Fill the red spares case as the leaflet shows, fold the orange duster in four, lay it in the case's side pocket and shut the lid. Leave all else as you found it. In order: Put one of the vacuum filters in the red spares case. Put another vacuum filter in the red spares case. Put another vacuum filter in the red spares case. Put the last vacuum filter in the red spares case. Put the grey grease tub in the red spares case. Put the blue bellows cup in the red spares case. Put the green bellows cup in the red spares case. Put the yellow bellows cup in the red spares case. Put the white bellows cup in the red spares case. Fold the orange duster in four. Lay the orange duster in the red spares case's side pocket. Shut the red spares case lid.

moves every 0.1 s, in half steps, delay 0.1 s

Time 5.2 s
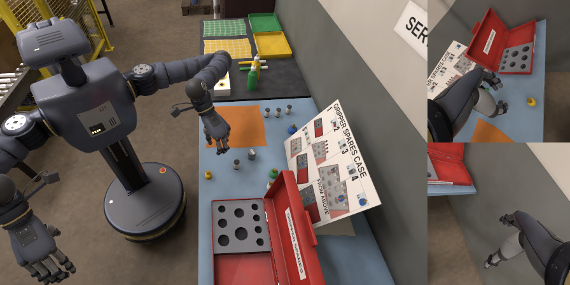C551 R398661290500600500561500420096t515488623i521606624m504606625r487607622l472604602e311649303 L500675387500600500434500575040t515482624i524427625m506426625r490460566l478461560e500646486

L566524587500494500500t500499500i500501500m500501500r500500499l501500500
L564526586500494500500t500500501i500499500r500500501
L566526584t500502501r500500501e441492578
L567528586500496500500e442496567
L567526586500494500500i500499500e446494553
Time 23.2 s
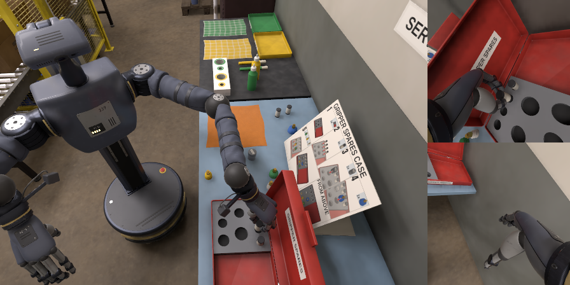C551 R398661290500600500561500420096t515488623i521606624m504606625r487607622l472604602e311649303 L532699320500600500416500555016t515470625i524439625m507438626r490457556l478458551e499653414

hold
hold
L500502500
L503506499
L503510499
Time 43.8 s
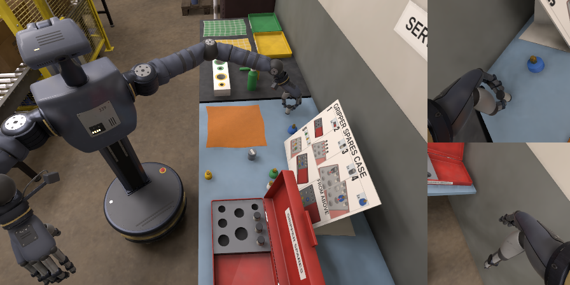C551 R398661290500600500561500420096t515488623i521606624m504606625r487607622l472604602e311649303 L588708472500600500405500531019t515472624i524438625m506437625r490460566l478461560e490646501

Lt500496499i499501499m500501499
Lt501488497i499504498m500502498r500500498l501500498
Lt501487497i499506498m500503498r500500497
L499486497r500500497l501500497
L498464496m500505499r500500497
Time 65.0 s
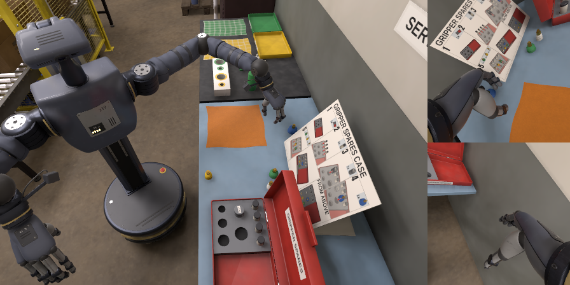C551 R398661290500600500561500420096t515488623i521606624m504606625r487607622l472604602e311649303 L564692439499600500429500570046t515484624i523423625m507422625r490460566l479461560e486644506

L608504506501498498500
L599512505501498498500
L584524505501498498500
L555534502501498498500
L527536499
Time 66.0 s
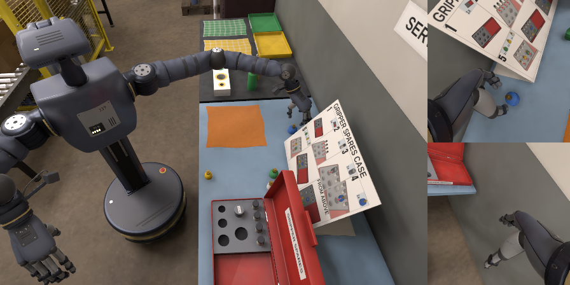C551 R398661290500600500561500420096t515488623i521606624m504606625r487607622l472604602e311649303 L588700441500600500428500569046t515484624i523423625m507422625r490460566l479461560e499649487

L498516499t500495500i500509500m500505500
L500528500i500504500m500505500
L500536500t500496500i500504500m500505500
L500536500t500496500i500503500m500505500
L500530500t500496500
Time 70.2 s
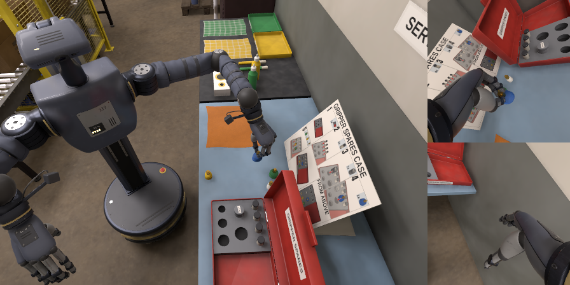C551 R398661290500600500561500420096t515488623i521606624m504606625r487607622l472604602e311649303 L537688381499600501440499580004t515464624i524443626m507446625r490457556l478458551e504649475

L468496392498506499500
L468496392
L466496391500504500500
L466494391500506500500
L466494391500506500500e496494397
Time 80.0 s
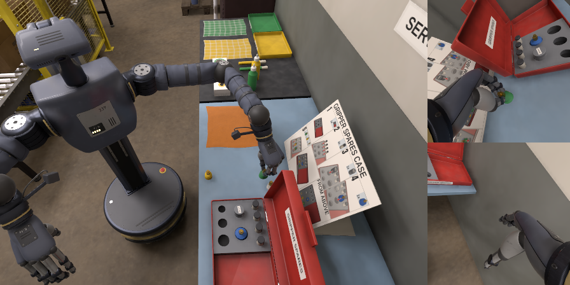C551 R398661290500600500561500420096t515488623i521606624m504606625r487607622l472604602e311649303 L539695367500600500456500590004t515464624i524443625m506446625r490460558l479460552e506652465

L417492433501508503500m500505498r499499499l500499499
L422492429499506502500
L429492424500506500500
L434492420500508500500r500498499l500499499
L440490415500508500500e498498418
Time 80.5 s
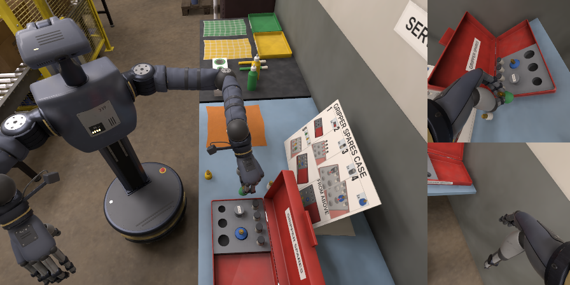C551 R398661290500600500561500420096t515488623i521606624m504606625r487607622l472604602e311649303 L519693347500600501462499592004t515464624i524443625m506446625r490458557l478459551e507653450

L446492409500506500500e493494415
L453492407500506500500e487494406
L457492404500508500500e481496409
L460494404498508499500
L463502409498506499500
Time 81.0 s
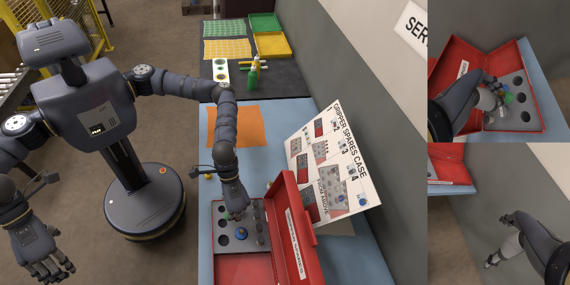C551 R398661290500600500561500420096t515488623i521606624m504606625r487607622l472604602e311649303 L506691322500600501468499595004t515464624i524443625m506446625r490457556l478458551e503651425

L473524433
L482544459498502499500
L493548483t502487496i498509497m500505498
L499534497
L502518501
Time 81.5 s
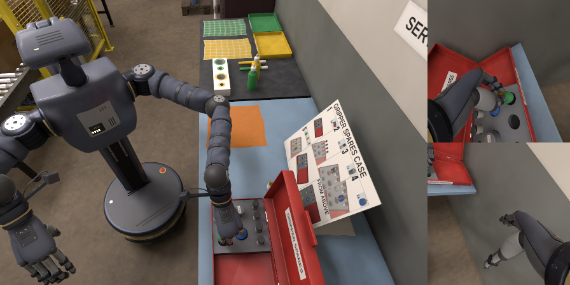C551 R398661290500600500561500420096t515488623i521606624m504606625r487607622l472604602e311649303 L502700312500600500470500595004t515464624i524443625m506446625r490457556l478458551e499656415

hold
hold
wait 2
L500504500
L501508498
L502510497
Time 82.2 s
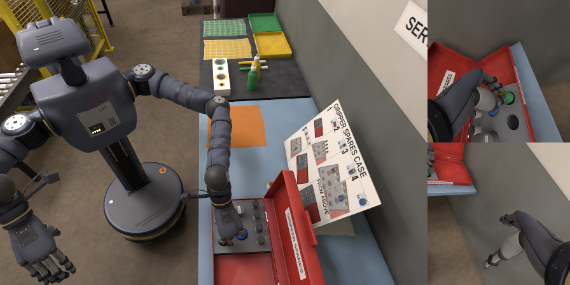C551 R398661290500600500561500420096t515488623i521606624m504606625r487607622l472604602e311649303 L502701312500600500470500595004t515464624i524443625m506446625r490457556l478458551e499657415

L501510498
L500510500
L499510502
L500510500
L500510500i498509496m499504498
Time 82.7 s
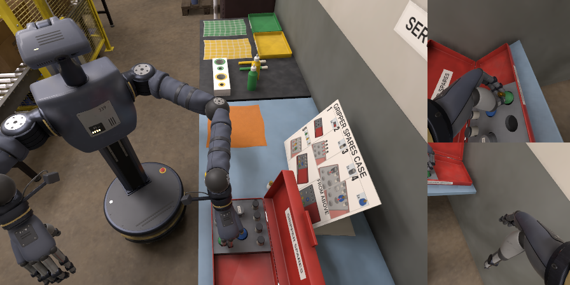C551 R398661290500600500561500420096t515488623i521606624m504606625r487607622l472604602e311649303 L503704311500600500470500595004t515464624i524443625m506446625r490457556l478458551e499658415

L500510500
L500512500
L500512500
L499510502
hold
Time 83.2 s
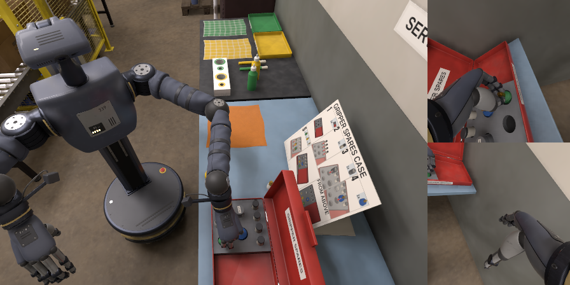C551 R398661290500600500561500420096t515488623i521606624m504606625r487607622l472604602e311649303 L503707311500600500470500595004t515464624i523444625m506446625r490457556l478458551e498660415

L502502501
Lt503486495m500503499
hold
Lt502489497i499507498m500502500
Lt500497499i500502499m500501500
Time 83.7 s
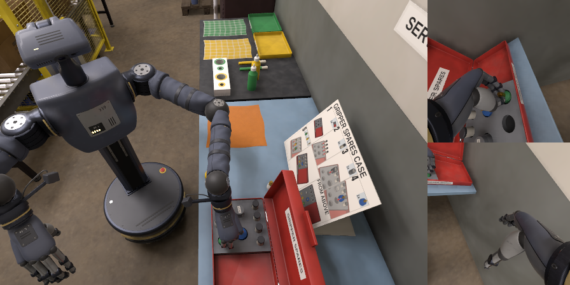C551 R398661290500600500561500420096t515488623i521606624m504606625r487607622l472604602e311649303 L503707311500600500470500595004t515464624i523444625m506446625r490457556l478458551e499660415

Lt500501500i500499500m500499500
Lt500502500i500498500m500497500
Lt500503500i500497500m500496500
L500500500t500503500i500496500m500495500
Lt500510500i500489500m500487500r500502504l500502504
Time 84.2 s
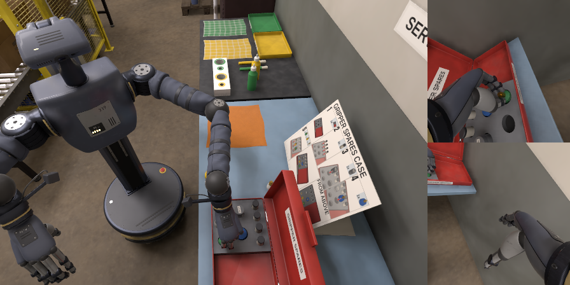C551 R398661290500600500561500420096t515488623i521606624m504606625r487607622l472604602e311649303 L503708311500600500470500595011t515468625i524441625m506443625r490457556l478458551e499660415

Lt500508500r500501504l500501503
Lr500502507l501502506
Ll501500503
Lr500501505l500500503
Lr500500502l500500502
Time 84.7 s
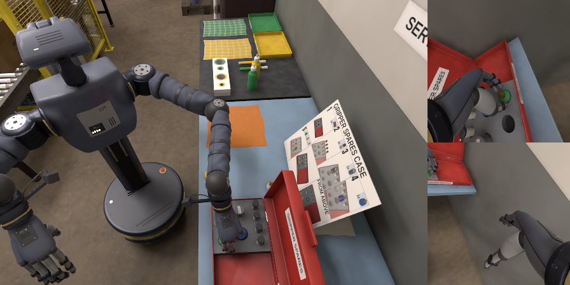C551 R398661290500600500561500420096t515488623i521606624m504606625r487607622l472604602e311649303 L503708311500600500470500595030t515476625i524430625m506431625r490460564l479460557e499660415

L500496500m501499500r500500502
L500476500e503482499
L499452504l501500501e506472502
L493436527500506500500e516470523
L487434554502512501500e525472549
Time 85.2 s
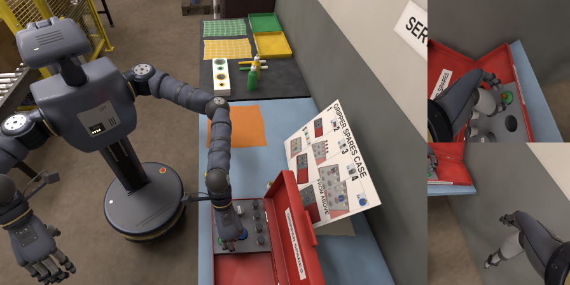C551 R398661290500600500561500420096t515488623i521606624m504606625r487607622l472604602e311649303 L503701312500600500470500595031t515476625i524430625m507430625r490460566l479460559e500655417

L484460583500520500500
L480494603500528500500
L477512611502532501500
L477514611501532503500
L476512612502532501500
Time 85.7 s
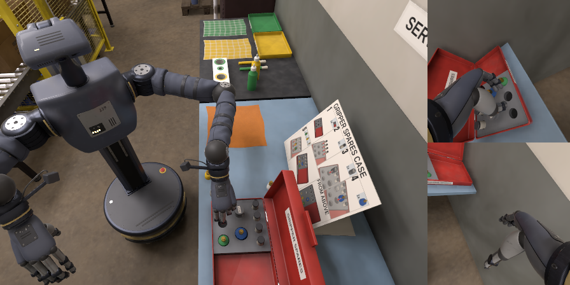C551 R398661290500600500561500420096t515488623i521606624m504606625r487607622l472604602e311650303 L497695336501600500492500600031t515476625i524430625m507430625r490460566l479460559e507655442

L476514612502532501500e504494607
L474514611502534501500
L475514609502532501500
L477512603502530501500
L481510591501528503500
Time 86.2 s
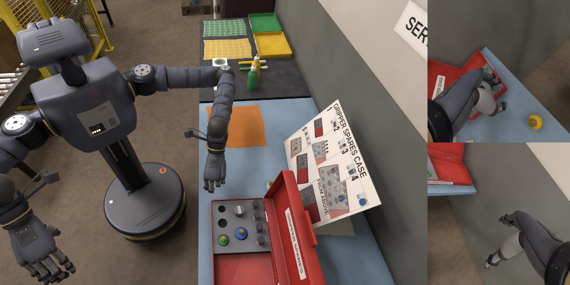C551 R398661290500600500561500420096t515488623i521606624m504606625r487607622l472604602e311649303 L491698365501600500521500598031t515476625i524430625m507430625r490460566l479460559e505654469

L484510572501522503500
L488508552502516501500
L493504527
L499500509
hold
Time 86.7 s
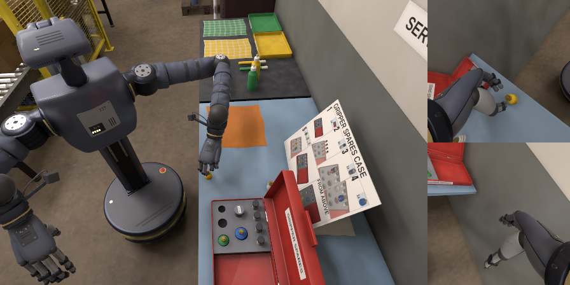C551 R398661290500600500561500420096t515488623i521606624m504606625r487607622l472604602e311649303 L488700379501600500535500594031t515476625i524430625m507430625r490460566l479460559e502652480

hold
L500516500t500499500i500499500
L500530500t501494499i500501500m500502500r500500499
L500538500t500499500r500500499
L501538498t500495499i500502500
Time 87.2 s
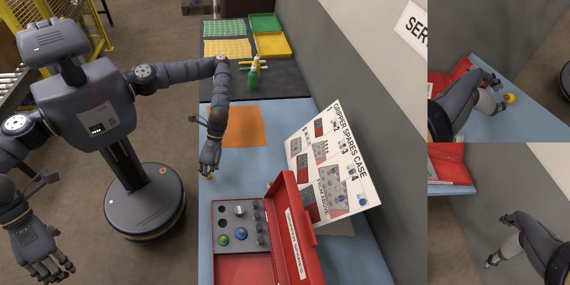C551 R398661290500600500561500420096t515488623i521606624m504606625r487607622l472604602e311649303 L488704379500600500535500594027t515473624i524431625m507431625r490460566l479460559e502653480

L502532501t500502500r500500501
L502522501
L500512500
hold
hold
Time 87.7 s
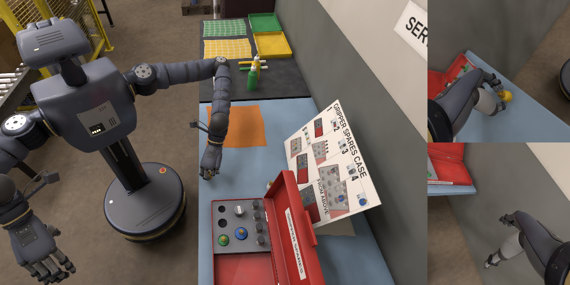C551 R398661290500600500561500420096t515488623i521606624m504606625r487607622l472604602e311649303 L488710379500600500535500594028t515475624i524432625m507432625r490460566l479460559e502655479

hold
Lt500496500i500504500m500505500
hold
Lt500496500i500504500m500505500
Lt500496500i500504500m500505500
Li500504500m500505500
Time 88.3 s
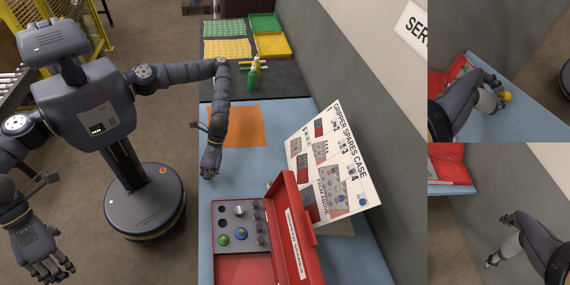C551 R398661290500600500561500420096t515488623i521606624m504606625r487607622l472604602e311649303 L488710379500600500535500594017t515470624i524437625m507438625r490460566l479460559e502655479

Lt500497500i500504500m500505500
Lt500497500i500504500m500505500
Lt500496500i500504500m500505500
Lt500501500i500505500m500501500
Lt500495498i499502499m499502498r500500499
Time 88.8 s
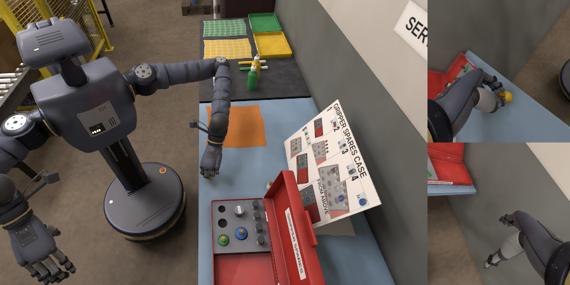C551 R398661290500600500561500420096t515488623i521606624m504606625r487607622l472604602e311649303 L488710379500600500535500594010t515468625i524442626m507444626r490460566l479460559e502655479

Lt501489496i499503498m499504497r500500497l500500498
Lt501489497
L501486498r500500497l500500497
L502464497t500492498i499504499m500504499r500500497
L505444479500498500500i499505499r500500497l501499498
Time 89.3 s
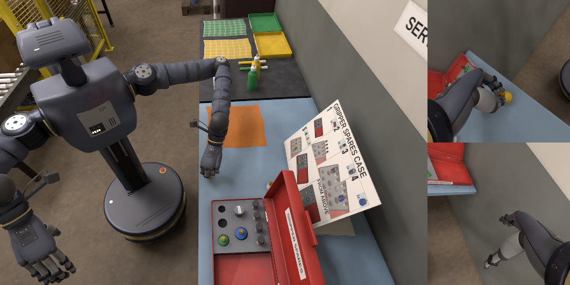C551 R398661290500600500561500420096t515488623i521606624m504606625r487607622l472604602e311649303 L488707379500600500535500594007t516465624i524441625m506444625r490460562l479460556e502654479

L513434450500496500500r500500497l501499498
L519444420500492500500e522498423
L524470402500488500500t500491498i499506498m500505498r500499497l500500498e521502407
L526490392500488500500t500490497l500500498e516504397
L528496390500486500500t500489497i499506498m500506498r500499498l500500498
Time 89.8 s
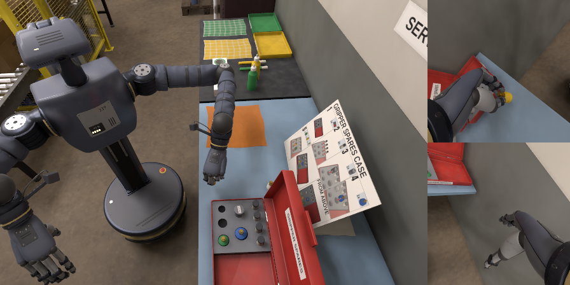C551 R398661290500600500561500420096t515488623i521606624m504606625r487607622l472604602e311649303 L494696358500600501527500596006t515465624i524443625m507445625r490459558l479459553e507654459

L528496390498486499500t501487496i499507498m499506497r499499498l500499498
L528498390498486499500
L526502399499488497500r500499499
L522512416499490497500t500488496r500498499
L517520441498492499500e488502443
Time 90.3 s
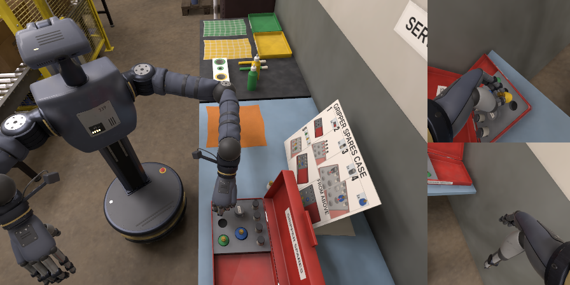C551 R398661290500600500561500420096t515488623i521606624m504606625r487607622l472604602e311649303 L500696331500600501516499599005t515465624i524443625m506446625r490458556l478458551e505656433

L509528470
L504522491
L502514501
hold
hold
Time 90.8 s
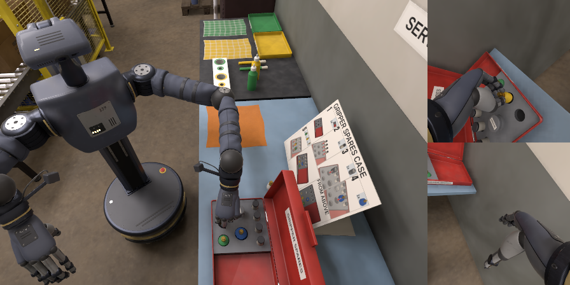C551 R398661290500600500561500420096t515488623i521606624m504606625r487607622l472604602e311650303 L502701327500600500515500599005t515465624i524443625m506446625r490457556l478458551e504657429

hold
L501502498
L499506497
L499508497
L499510497
L501512498
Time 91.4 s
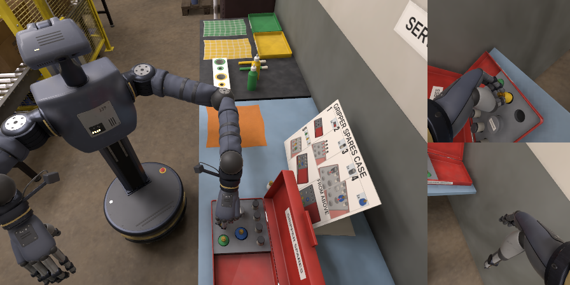C551 R398661290500600500561500420096t515488623i521606624m504606625r487607622l472604602e311650303 L502702326500600500515500599005t515465624i524443625m506446625r490457556l478458551e504658429

L500512500
L499510502
L499510502
L500510500
L500510500
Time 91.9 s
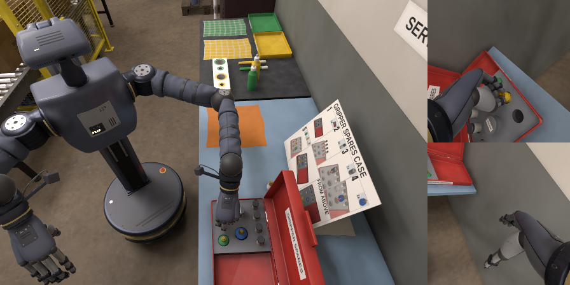C551 R398661290500600500561500420096t515488623i521606624m504606625r487607622l472604602e311650303 L502705326500600500515500599005t515465624i524443625m506446625r490457556l478458551e504659429

L500510500
L500512500
L500508500
hold
hold
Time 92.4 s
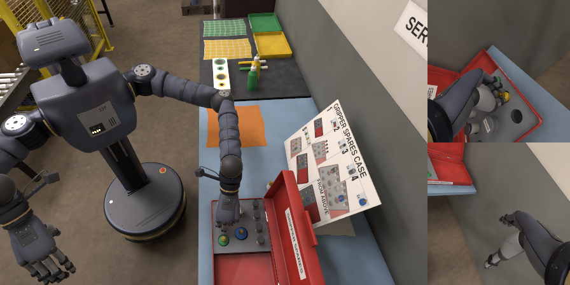C551 R398661290500600500561500420096t515488623i521606624m504606625r487607622l472604602e311650303 L502707326500600500515500599005t515465624i524444625m506446625r490457556l478458551e504660429

Lt500494498i499503499m500502499
Lt500499500i500500501m500501500
Lt500501500i500498500m500498500
Lt500502500i500497500m500497500
Lt500503500i500496500m500496500
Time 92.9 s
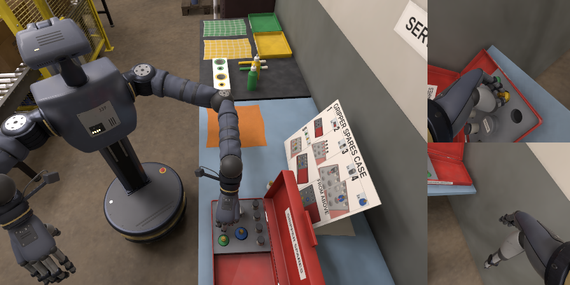C551 R398661290500600500561500420096t515488623i521606624m504606625r487607622l472604602e311650303 L502707326500600500515500599009t515467624i524442626m506444625r490457556l478458551e504660429

Lt500508500i500491500m500490500r500501502l500501501
Lt500510500i500490499m500488500r500503503l501503503
Lt500507500r500502506l500502505
Lt500502500r500501504l500501503
Ll500500502
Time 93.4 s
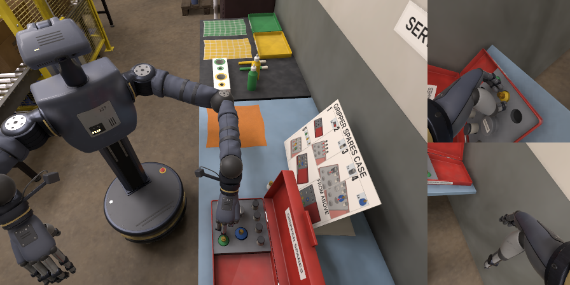C551 R398661290500600500561500420096t515488623i521606624m504606625r487607622l472604602e311650303 L502708326500600500515500599031t515477624i524431625m506431625r490460561l478461555e504660429

L500488500r500500502l501500502
L500468500
L504446508500498500500r500500502l500500502
L511430522500494500500r500500502l500500502
L521436539500484500500r500500502e513468541
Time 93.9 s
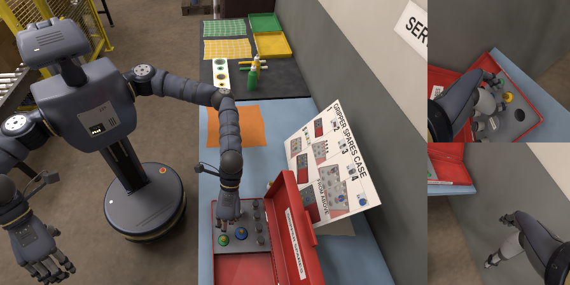C551 R398661290500600500561500420096t515488623i521606624m504606625r487607622l472604602e311650303 L503698328500600500513500599030t515476624i524430625m506431625r490460564l478461558e505656431

L532464556500474500500r500500502l500500501e515474556
L538488565502466501500
L539498566500464500500
L538500565500464500500
L538500565502466501500
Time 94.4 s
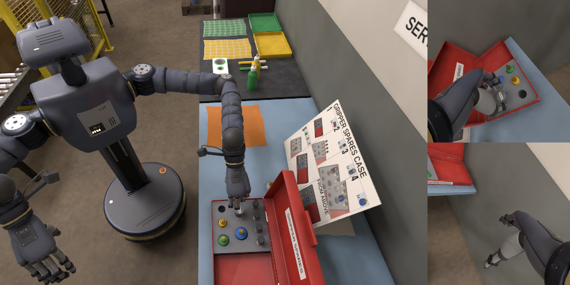C551 R398661290500600500561500420096t515488623i521606624m504606625r487607622l472604602e311649303 L512693344500600500483500599030t515476624i524430625m506431625r490460566l478461559e507652448

L540500565502466501500
L544500562500464500500
L548500560500464500500
L552500555500466500500
L559500545500466500500e497492529
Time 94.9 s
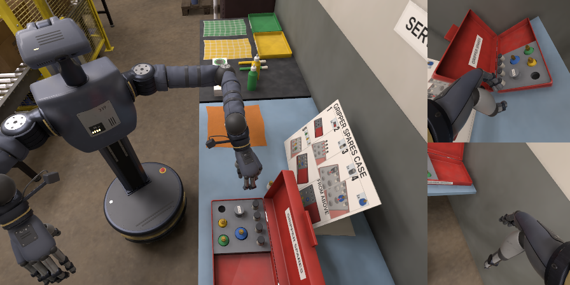C551 R398661290500600500561500420096t515488623i521606624m504606625r487607622l472604602e311649303 L524693361500600500452500588030t515476624i524430625m506431625r490460566l478461559e507651462

L565500536502464501500e499488516
L572500523503464499500
L575500508501464498500
L572506499501468498500
L565518494500474500500
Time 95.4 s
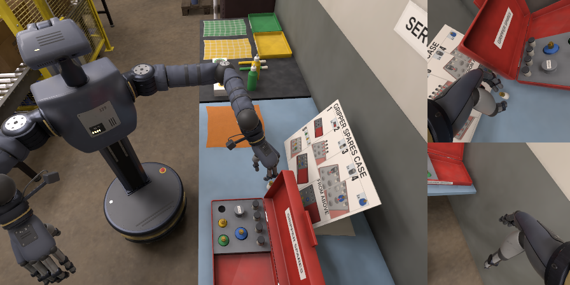C551 R398661290500600500561500420096t515488623i521606624m504606625r487607622l472604602e311650303 L543693366499600500427499568030t515476624i524430625m506431625r490460566l478461559e507650461

L549528495500482500500
L529536496
L513530499
L503514499
L500502500
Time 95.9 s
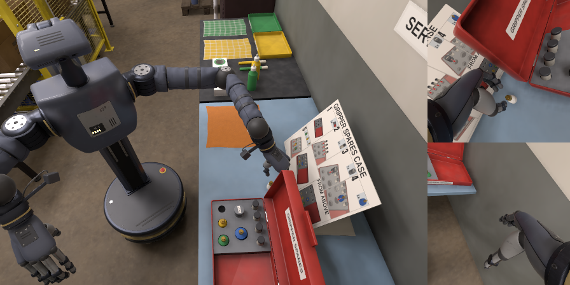C551 R398661290500600500561500420096t515488623i521606624m504606625r487607622l472604602e311650303 L551700365499600500422499562030t515476624i524430625m506431625r490460566l478461559e507653457

hold
hold
L500516500t500498500i500499500
L499530502t501494499i500501500m500502500r500500499l501500499
L499538502t500499500i500499500m501500500r500501500l501500500
L500536500t500495499i500503500m500503499r500500499l500500499
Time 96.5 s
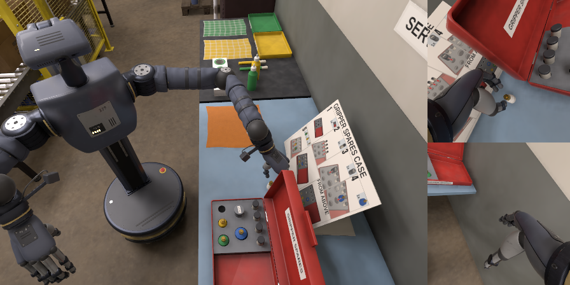C551 R398661290500600500561500420096t515488623i521606624m504606625r487607622l472604602e311650303 L551704365499600500422499562026t515473624i524430625m506432625r490460565l479461559e507655458

L500530500t500501500i500499500m500500501r500500501l500500501
L502520501t500495499i500502500m500502500r500500499l500499500
L501512503t500503501i500501501m500499501r500500501l500500501
Lm500499500
hold
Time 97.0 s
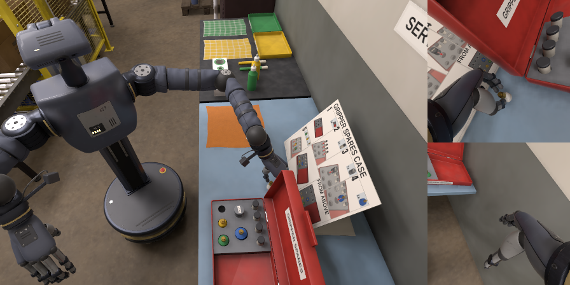C551 R398661290500600500561500420096t515488623i521606624m504606625r487607622l472604602e311650303 L551710366499600500422499562024t515472624i524432626m506432625r490460566l479461559e507656458

Lt500502500
Lt500496500i500506500m500504500
Lt500495500i500507500m500505500
Li500507499m500505500
Lt500496500i500507499m500505500
Lt500496500i500506500m500505500
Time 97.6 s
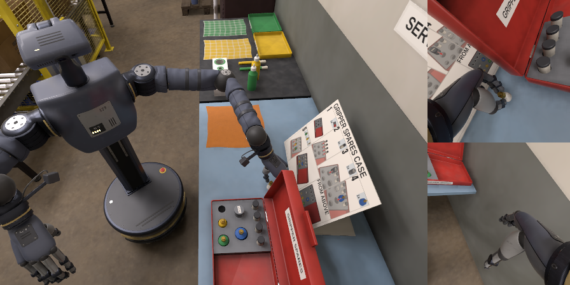C551 R398661290500600500561500420096t515488623i521606624m504606625r487607622l472604602e311650303 L551710366499600500422499562016t515469624i524440625m506437625r490460566l478461560e507656458

Lt500496500m500505500
Lt500501500i500499500m500505500
Lm500505500
Lm500505500
Lm500505500
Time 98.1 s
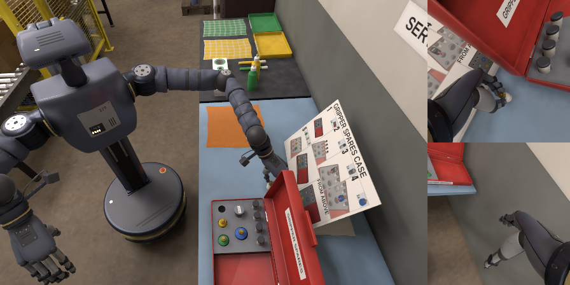C551 R398661290500600500561500420096t515488623i521606624m504606625r487607622l472604602e311650303 L551710366499600500422499562011t515469625i524441626m506445626r490460566l478461560e507656458

Lt500494499i499504499m500501499r500500499
Lt501489498i499506499m500502498r500500497l501500497
L498496499t500492498i499504499m500501498
L498478499t501493498i499504498m500503498r500500497
L493456500t501492498i499505498r500500497l501500497
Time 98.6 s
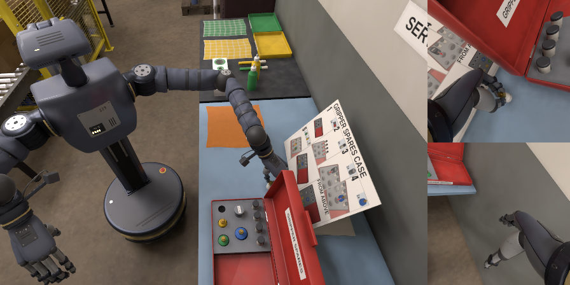C551 R398661290500600500561500420096t515488623i521606624m504606625r487607622l472604602e311650303 L550710366499600501422499562007t515466624i524442626m506446625r490460563l479461557e507656458

L471438504500502500500t501491497m499504498r500500497
L442434503500506500500i499506498r500500497l500499498e500474522
L417454504500510500500t501490497m500505498r500500497l500500498e498480528
L405480500500512500500t501489497i499508498m500505498l500500498e498490520
L401496485500514500500t501488496r500499498l500499498e500498500
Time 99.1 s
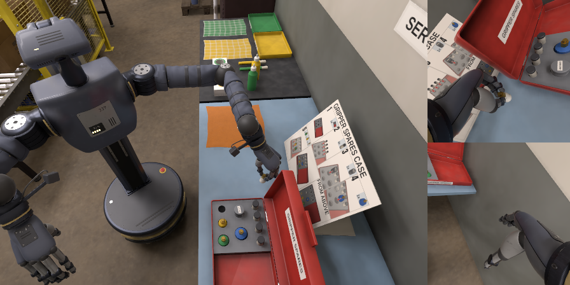C551 R398661290500600500561500420096t515488623i521606624m504606625r487607622l472604602e311649303 L537696366500600500425500566005t515465624i524443625m506447624r491460559l479461553e507651463

L405498466500514500500t501487496i499508497m499505497
L411498446502514501500m500506497l500499499
L419496434502512501500r499499499l500499499
L425496426501512503500
L430498425499514502500e498502426
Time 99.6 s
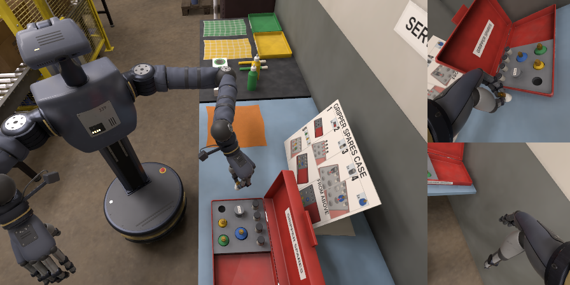C551 R398661290500600500561500420096t515488623i521606624m504606625r487607622l472604602e311650303 L513695354500600501433500575004t515465624i524444625m507448624r490459557l478459551e508653450

L441508435500512500500t502486496r500498499e495504431
L455518449500508500500e494504445
L472526471e496510468
L489524488
L498516499
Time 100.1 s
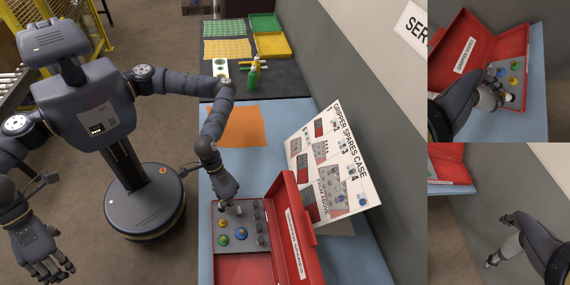C551 R398661290500600500561500420096t515488623i521606624m504606625r487607622l472604602e311649303 L501699340499600501439499579004t515465624i524444625m507447624r490457556l478459551e506654438

hold
hold
hold
hold
L503504499
